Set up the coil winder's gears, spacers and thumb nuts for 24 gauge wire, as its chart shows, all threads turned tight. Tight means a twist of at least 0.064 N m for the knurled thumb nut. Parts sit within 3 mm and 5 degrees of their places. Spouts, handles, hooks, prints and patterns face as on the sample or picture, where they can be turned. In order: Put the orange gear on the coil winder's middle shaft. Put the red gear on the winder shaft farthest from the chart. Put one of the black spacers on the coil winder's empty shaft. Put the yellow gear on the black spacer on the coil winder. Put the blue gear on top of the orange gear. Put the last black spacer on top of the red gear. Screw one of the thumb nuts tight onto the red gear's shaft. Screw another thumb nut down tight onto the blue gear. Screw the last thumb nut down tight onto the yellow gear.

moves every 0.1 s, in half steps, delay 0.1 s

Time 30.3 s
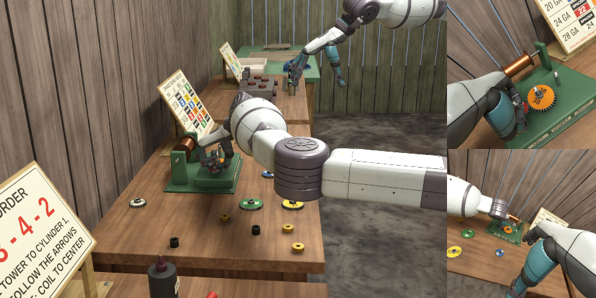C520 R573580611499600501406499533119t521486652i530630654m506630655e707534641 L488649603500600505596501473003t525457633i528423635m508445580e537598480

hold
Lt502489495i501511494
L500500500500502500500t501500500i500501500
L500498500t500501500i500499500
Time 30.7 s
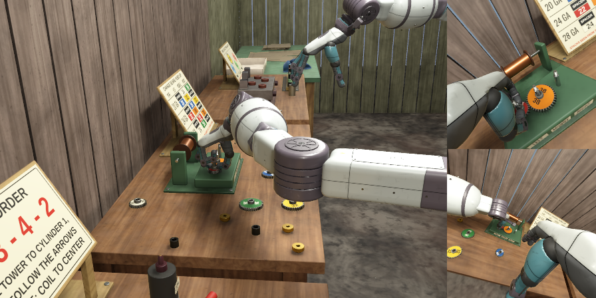C520 R573580611500600501406499533119t521486652i530630654m506630655e707534641 L488649603500600505596501472004t525458633i527423636m508445580e537598480

hold
L500496500t500501500i500499500
L500492500t500501500i500499500
L500480500t500506500i500495499m500500501
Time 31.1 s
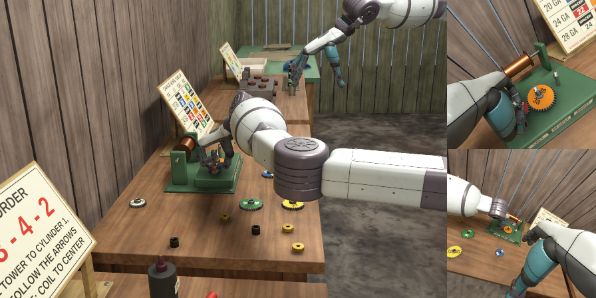C520 R573580611500600501406499533119t521486652i530630654m506630655e707534641 L488648603500600505596501472006t525459633i527421636m508445580e537598479

L500466500t500510501i499492499m500501506
L501444496t499510500i498492499m500500507
L504432488m500500507e499462490
L511442458i499499500m500500507e490466457
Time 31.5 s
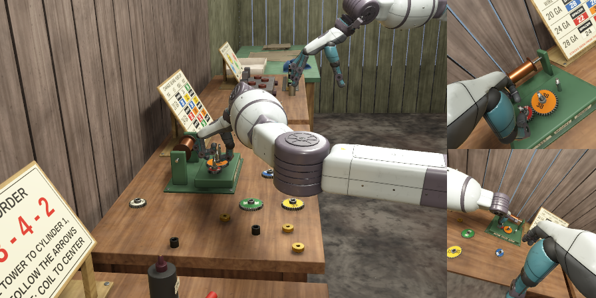C520 R573580611500600501406499533119t521486652i530630654m506630655e707534641 L488638602500600506596501472020t524469633i526413635m508445586e537593479

L522462425m500500506e481478424
L528486400498502501500e478494396
L531502391m500500502e481502391
L533512390497502499500e486504389
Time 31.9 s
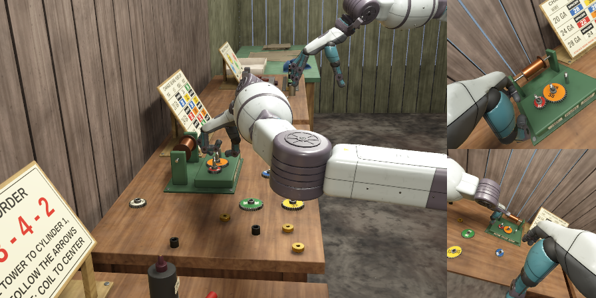C520 R573580611499600501406499533119t521486652i530630654m506630655e707534641 L495634581499600505596503471020t524470633i525413635m508446592e533591459

L533516390497502497500
L535518389495504497500
L535520389e502510392
L535520389495502497500e508506390
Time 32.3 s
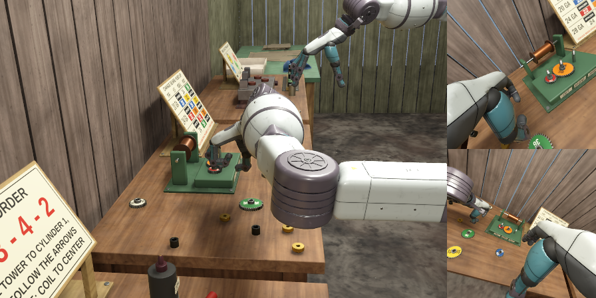C520 R573580611499600501406499533119t521486652i530630654m506630655e707534641 L502637558499600504595502470020t524470633i525413635m508446592e532593435

L532520388495502497500e513506393
L533520390e518508395
L533522390497502499500e524512393
L534530392496504499500e528518394
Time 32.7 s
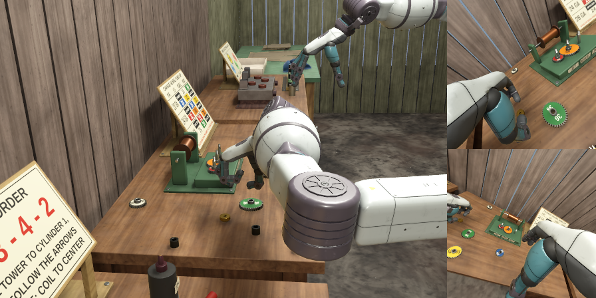C520 R573580611499600501406499533119t521486652i530630654m506630655e707534641 L509641535499600502595502468020t524470633i525413635m508446592e536594413

L533540396e532522399
L527550415e530522418
L519556437497500497500e524524439
L511550465e514522466
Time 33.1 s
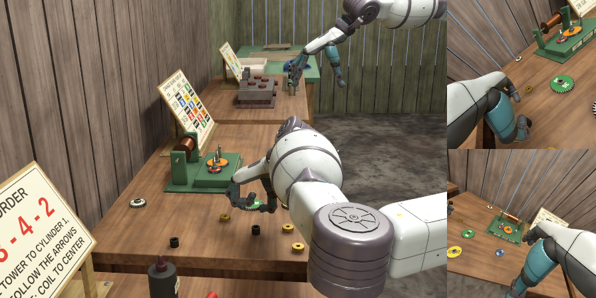C520 R573580611499600501406499533119t521486652i530630654m506630655e707534641 L514650520499600501594501467020t524470633i525413635m508446592e542599395

L504536486e506516485
L501520496
hold
hold
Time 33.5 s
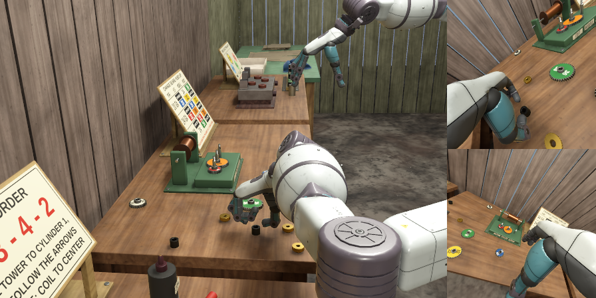C520 R573580611499600501406499533119t521486652i530630654m506630655e707534641 L515655518500600500594500467020t524470633i525413635m508446592e543601393

hold
hold
L501512502t500499500i500501500
L501524504t500495500i500505500
L501530504
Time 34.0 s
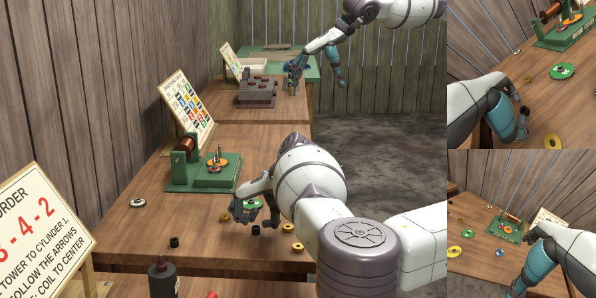C520 R573580611499600501406499533119t521486652i530630654m506630655e707534641 L515657518500600500594500467018t524469633i525415635m508446592e543603393

L501526502i500504500
L500516500i500505500
Lt500499500
Lt500498500i500505500
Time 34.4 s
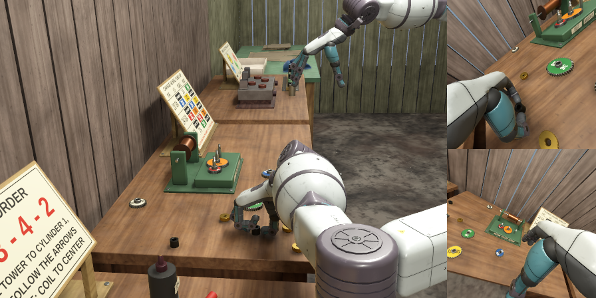C520 R573580611499600501406499533119t521486652i530630654m506630655e707534641 L515661518500600500594500467011t524465633i526421635m508446592e543605393

Lt500497500i500505500
L500500500t500497500
Lt500501500i500500499
Lt501498499i501502499m500500499
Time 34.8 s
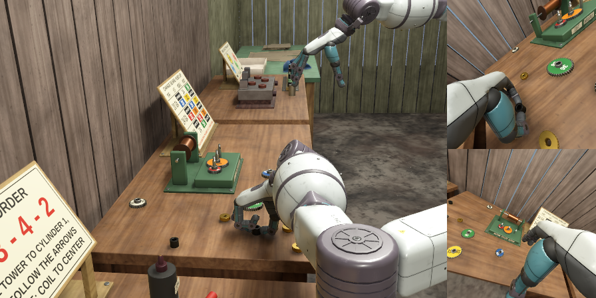C520 R573580611499600501406499533119t521486652i530630654m506630655e707534641 L515661518500600500594500467008t524463633i526424635m508446592e543605393

Lt501495497i501505497m500501496
Lt501492497i501507497
Lm500500496
Lt501493498i501508497m500500496
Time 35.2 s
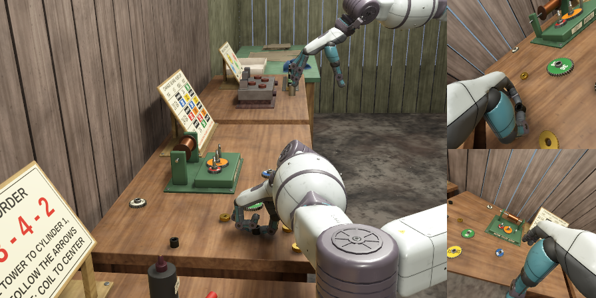C520 R573580611499600501406499533119t521486652i530630654m506630655e707534641 L515661518500600500594500467006t524462632i527425634m509446589e543605393

Lm500500496
L500498500m500500496
L500490500t501492497m500500496
L500476500
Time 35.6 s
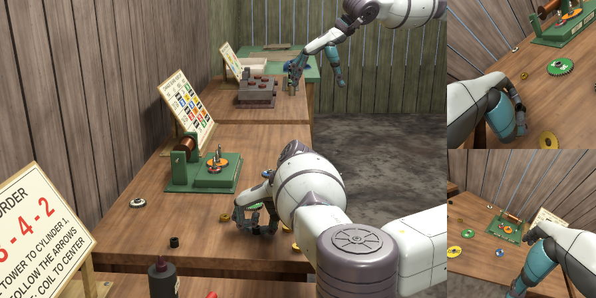C520 R573580611500600501406499533119t521486652i530630654m506630655e707534641 L515659518500600500594500467006t524462633i527425635m509446583e543604393

L499456504m500500496e497474505
L499440515e493464517
L494430538e483462539
L487430563500498500500m500498498e475464563
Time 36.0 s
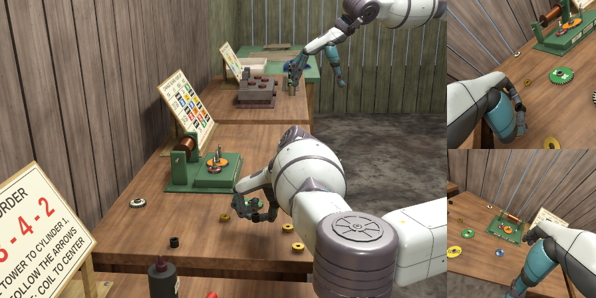C520 R573580611499600501406499533119t521486652i530630654m506630655e707534641 L514648522500600500594500467006t524462632i527425635m509446580e541598397

L483442588500496500500e468470593
L479456602e468474607
L478472611500496500500e471480617
L478480613500494500500e476488619
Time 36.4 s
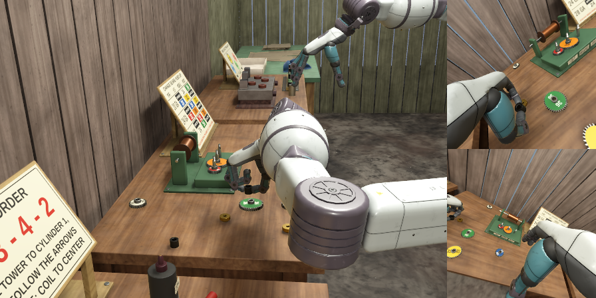C520 R573580611500600501406499533119t521486652i530630654m506630655e707533641 L509638545501600500595499470007t524462632i527425635m509444578e535592418

L480488612501494502500e483492619
L478488613501494502500e490488615
L478490613501494502500e496486615
L478488613501492502500
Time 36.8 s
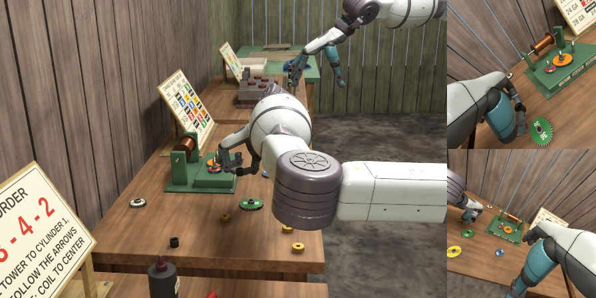C520 R573580611500600501406499533119t521486652i530630654m506630655e707534641 L505635569501600499597499475007t524462632i527425635m509444578e532590444

L478490613501492502500
L479490614503494501500e514492620
L476492613503494503500e521490620
L476490613501494504500e528492617
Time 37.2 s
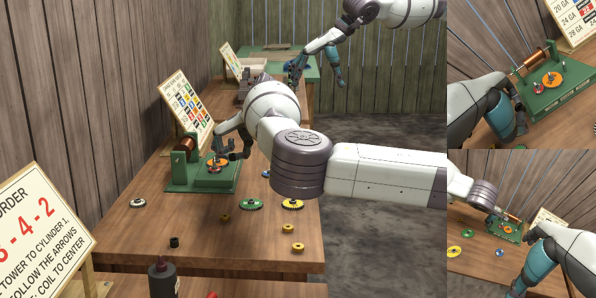C520 R573580611500600501406499533119t521486652i530630654m506630655e707533641 L501633590501600499598499479007t524462632i527425635m509444578e535588469

L478492613501494502500e536496621
L478490613501494502500e545498622
L476492613501496504500e554496625
L478496611501496504500e565500626
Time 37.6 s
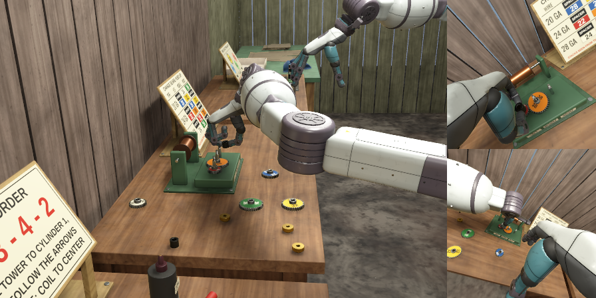C520 R573580611500600501406499533119t521486652i530630654m506630655e707534641 L495631616501600499599498483007t524462632i527425635m509444578e545587496

L479504602e572502622
L482512586503498503500
L487516555
L490522528
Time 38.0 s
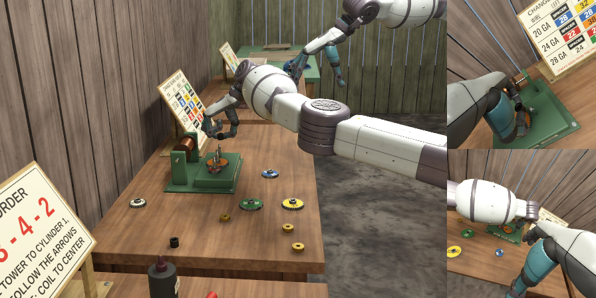C520 R573580611500600501406499533119t521486652i530630654m506630655e707533641 L493633631501600499599498484007t524462632i527425635m509444578e559588519

L492514509
hold
hold
hold
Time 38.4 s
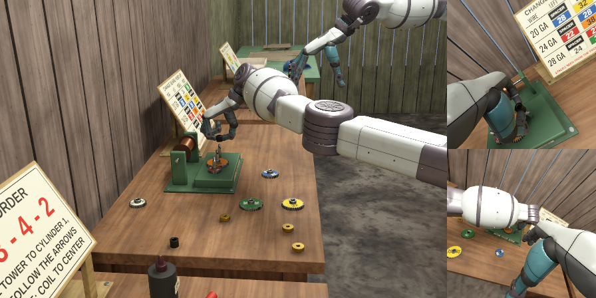C520 R573580611500600501406499533119t521486652i530630654m506630655e707534641 L492634632500600500599500484007t524462632i527425635m509444578e560589520

hold
L500508500501500504500
L500512500502500506500
L500516500
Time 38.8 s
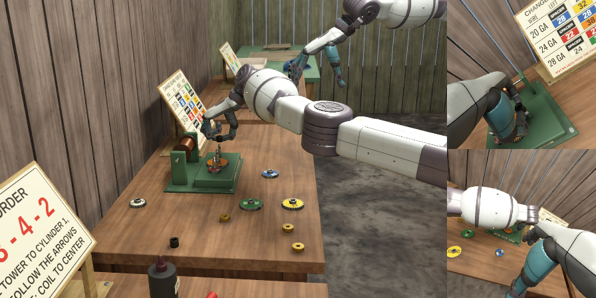C520 R573580611499600501406499533119t521486652i530630654m506630655e707534641 L492636632498600501599503484007t524462632i527425635m509444578e559590519

L497514499
L499520498
L500524500
L500528500
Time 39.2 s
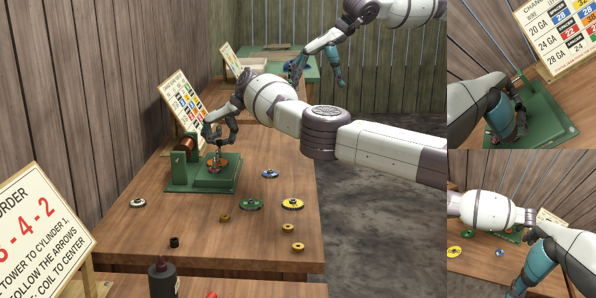C520 R573580611499600501406499533119t521486652i530630654m506630655e707534641 L492641632497600501599503484007t524462632i527425635m509444578e558593518

L500530500
L500530500
L501530502
L500528500
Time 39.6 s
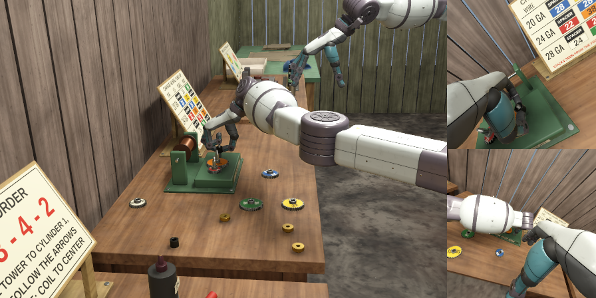C520 R573580611500600501406499533119t521486652i530630654m506630655e707534641 L492646632498600501599502484007t524462632i527425635m509444578e558596518

L502528499e497508499
L500522500
L500514500
L502508499
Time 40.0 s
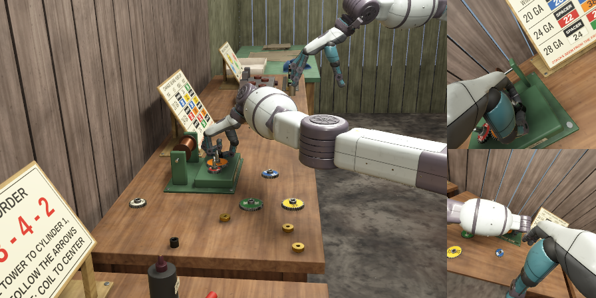C520 R573580611499600501406499533119t521486652i530630654m506630655e707533641 L492651632497600501599503484007t524462632i527425635m509444578e558598518

hold
hold
R501498504 Lt501497499i501504498
R503496508 L500500500t500500501i500501500
R504494513 Lt500501500i500499500
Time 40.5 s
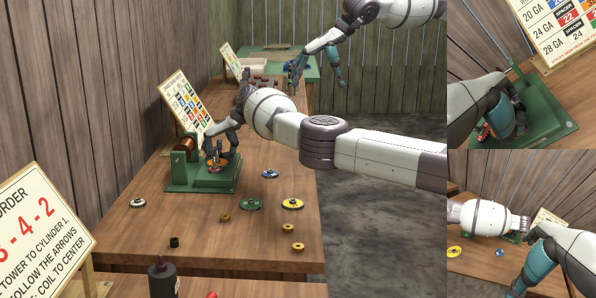C520 R573580611500600501406499533119t521486652i530630654m506630655e707534641 L492651632497600501599503484007t524462632i527424635m509444578e558598518

R506492517 L500496500
R508490525 L500486500t500501500i500499500
R510486530 L500468500t500501500i500499500
R514484535 L500442500t500506501i499495499m500500501
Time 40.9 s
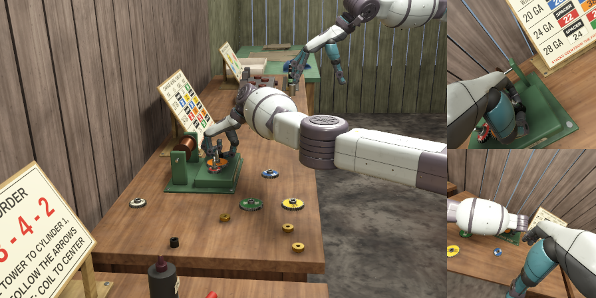C520 R575577617499600501406499533119t521486652i530630654m506630655e710537642 L492648632498600501599503484010t524464633i526422635m509444578e558596518

R515482539 L503426497t500508500i499491499m500501506
R516480543 L516432478t500505500i499493500m500500507
R515480546 L531450454t500501500m500500507e456464437
R515480546 L544474429498498501500t500498500i500500501m500500507e443472409
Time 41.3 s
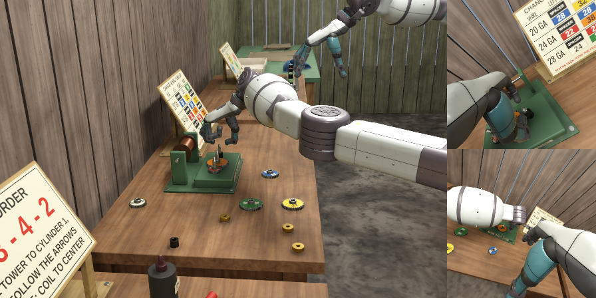C520 R578574625499600501406499533119t521486652i530630654m506630655e713542645 L494635630497600501599503484020t524470633i525415635m509445584e553589511

R514478544 L556490414m500501506e441484397
R515478546 L562506406m500501506e444498394
R515480546 L563510405499500498500e452502400
R514480544 L562516408e461506408
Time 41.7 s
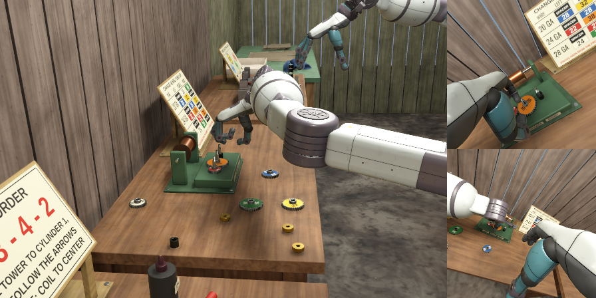C520 R581569634499600500406499533119t521486652i530630654m506630655e716546646 L506634612496600501599505485018t524469633i525415635m509446592e542587489

R513482538 L562518408e468504409
R513486532 L563518405497500499500e474502414
R511488526 L563518405e478504421
R508490523 L564520407e482508426
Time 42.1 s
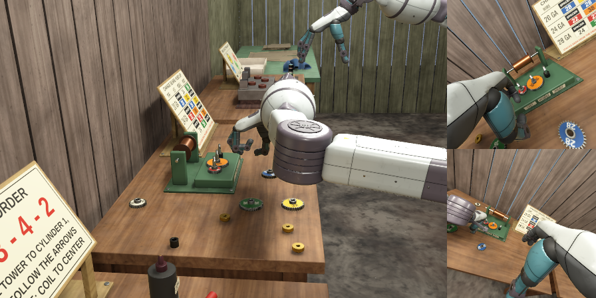C520 R584566642499600500406499533119t521486652i530630654m506630655e717549647 L519637593495600502599506485018t524468633i525415635m509446593e536588471

R506494519 L562520408e485512429
R503494514 L562520408497498499500e487510429
R503496508 L562526408e490510432
L561532410e493512433
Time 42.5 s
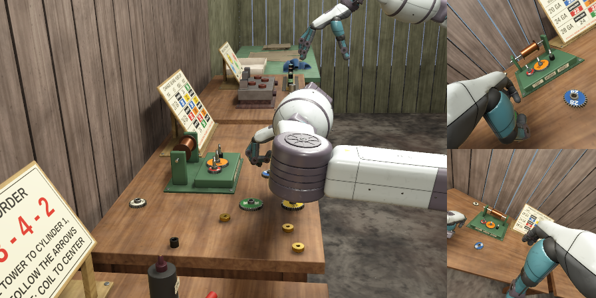C520 R585565646500600501406499533119t521486652i530630654m506630655e717550647 L533641573494600502599506485018t524468633i525415635m509446593e533590456

L556538416e494518439
L548550429e494528451
L534556449e497528465
L518548473
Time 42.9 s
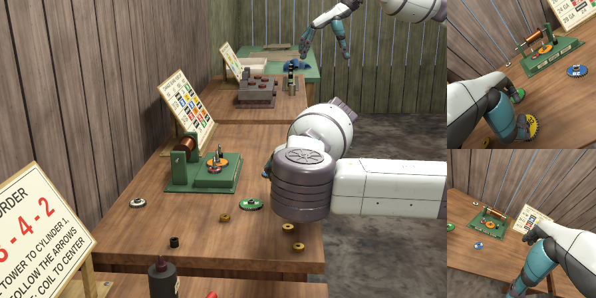C520 R585564645500600501406499534119t521486652i530630654m506630655e717550647 L544649557494600501599506486018t524468633i525415635m509446593e532595445

L509534489
L505520496
L502508499500500500500
hold
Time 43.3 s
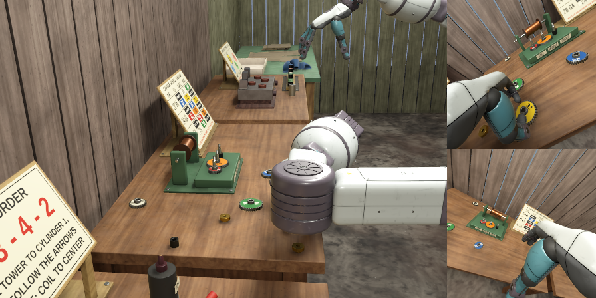C520 R585564646500600501406499534119t521486652i530630654m506630655e717549647 L545655555495600501599505486018t524468633i525415635m509446593e532598444

R500500500
hold
hold
L498508501t500497500i500504500
L499518503t500496500i501505500
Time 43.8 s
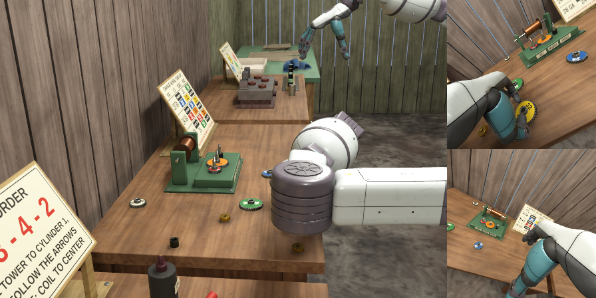C520 R585564646500600501406499534119t521486652i530630654m506630655e717549647 L545656555495600501599505486017t524468633i525416635m509446593e532598444

L499524503i501505500
L501520502t500497500i501505500
L500512500i500505500
Lt500498501i500505500
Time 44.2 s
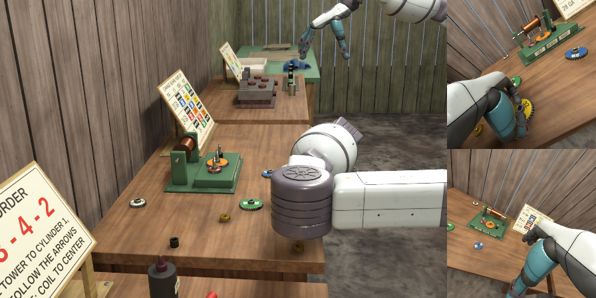C520 R585564646500600501406499534119t521486652i530630654m506630655e717549648 L545659555495600501599505486010t524464633i526422635m509446593e532600445

Lt500498501i499500500
Lt500497501i500499500
Lt500497500
Lt500496500
hold
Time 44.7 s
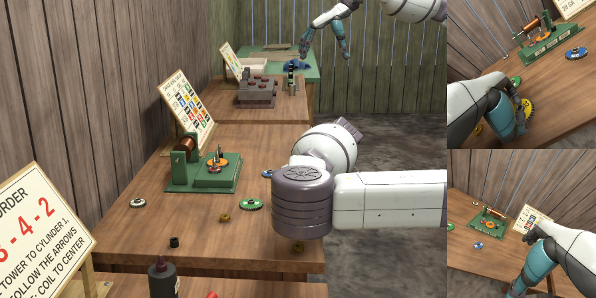C520 R585564646500600501406499534119t521486652i530630654m506630655e717549648 L545659555495600501599505486006t524460633i526422635m509446593e532601444

Lt500497501
Lt501498499i501504498
Lt501490495i502513494m500500497
Lt503483490i504520489m500501496
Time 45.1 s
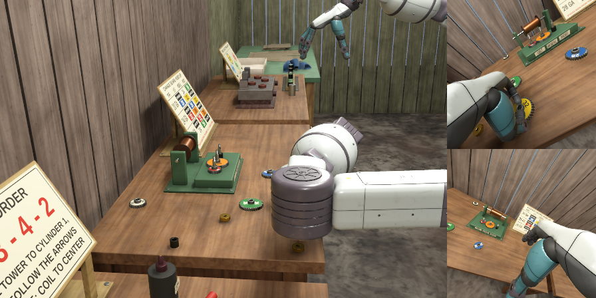C520 R585564646500600501406499534119t521486652i530630654m506630655e717549648 L545659555495600501599505486003t524458632i526423635m509446591e532601444

Lt503481490i504521489
Lt503480490m500500496
Li503521489m500500496
Lm500500496
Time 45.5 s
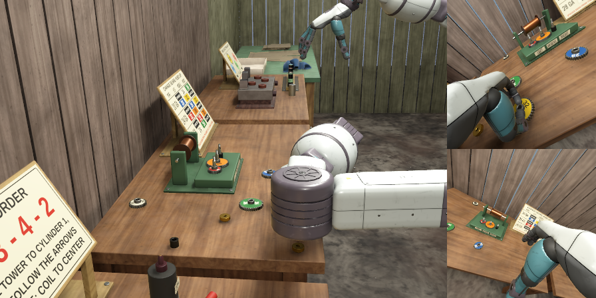C520 R585564646500600501406499534119t521486652i530630654m506630655e717549647 L545659555495600501599505486003t525458632i527424635m509446587e532601444

Lm500500496
hold
L500496500m500500496
L500484500
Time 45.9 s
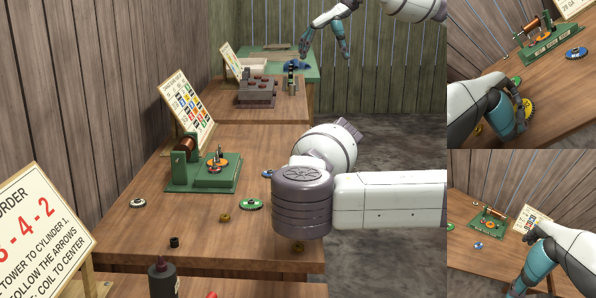C520 R585564646500600501406499534119t521486652i530630654m506630655e717549647 L545659555495600501599505486002t525458633i529424635m509446582e532600444

L499462503m500499497e501474502
L494444508e500464506
L485428524e501460516
L473426540m500499499e504462530
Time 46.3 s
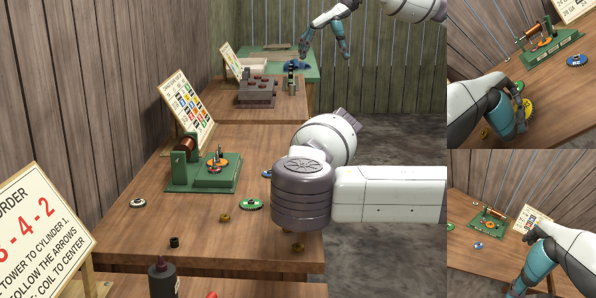C520 R585564646500600501406500534119t521486652i530630654m506630655e717550647 L544649557495600501599505486003t525458633i529424636m509445580e532595446

L459432560e506460542
L451450573e506468551
L444464584e507478561
L442474587e509486565
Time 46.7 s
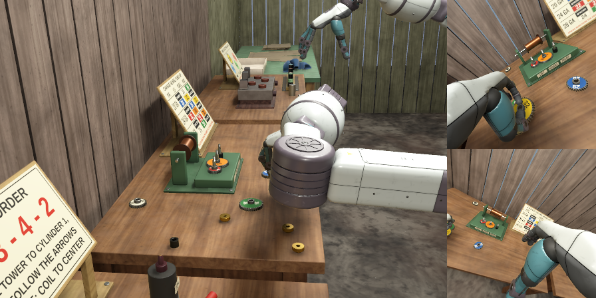C520 R585564646500600501406499534119t521486652i530630654m506630655e717549647 L532637574496600500599504486003t525458633i529424636m509444579e533588457

L442482587e511496570
L441482589503502501500e513496571
L441484589e516498573
L441484589e519492572
